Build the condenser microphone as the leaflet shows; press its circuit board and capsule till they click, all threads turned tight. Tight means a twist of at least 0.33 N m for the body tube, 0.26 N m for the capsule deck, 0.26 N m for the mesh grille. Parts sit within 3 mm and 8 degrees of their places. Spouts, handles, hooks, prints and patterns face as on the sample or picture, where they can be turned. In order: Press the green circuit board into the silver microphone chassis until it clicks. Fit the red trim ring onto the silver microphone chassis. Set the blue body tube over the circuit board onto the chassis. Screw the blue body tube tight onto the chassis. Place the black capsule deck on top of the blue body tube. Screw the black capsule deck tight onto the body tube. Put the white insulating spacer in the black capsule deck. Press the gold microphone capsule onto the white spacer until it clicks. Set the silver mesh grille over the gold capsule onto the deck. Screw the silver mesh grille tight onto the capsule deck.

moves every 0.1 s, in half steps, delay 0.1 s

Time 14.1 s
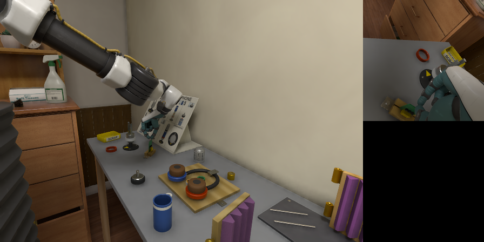C515 R464578469500600500404500527000t516540620i518553621m506543572r490540564l479539558e467510392

R498498499t499500501i499500501m500500501
R497510501i500497500
R497524501502500501500
R498530499t500502500
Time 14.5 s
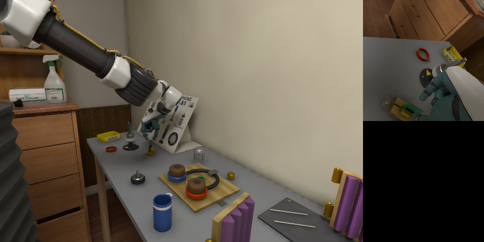C515 R464578470500600500404500527010t515529624i515565625m506543574r490540566l479539560e466510392

R498526499t500505499i500496499m500500498r500500498l500500499
R497516498t500499500i499501500m500501500r500500499l501500500
Rt500503499i500497499m500500499r500500499l500500499
Rt500498501i500502501m500500501r500500501l500500501
